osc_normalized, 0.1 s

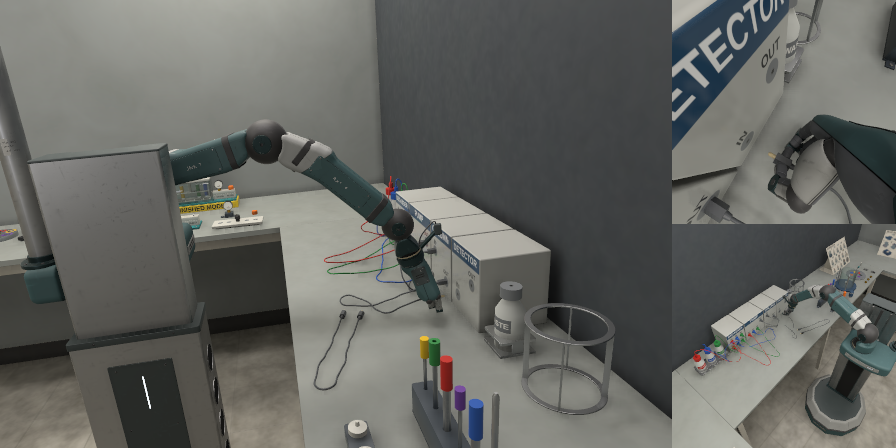R -53 -695 35, 53 -39 -75, -82 0 -58, 1, tips 19 35 105, 19 58 107, 6 46 62. Base. Camera -1070 -322 588, 95 -13 -30, -16 -98 -8

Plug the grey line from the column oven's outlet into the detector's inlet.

[0.000, -0.028, -0.001, 0.000, 0.000, 0.000, 1.00, 0.000, 0.000, 0.000, 0.000, 0.000, 0.000, 0.000, 0.000, 0.000, 0.000, 0.000, 0.000]
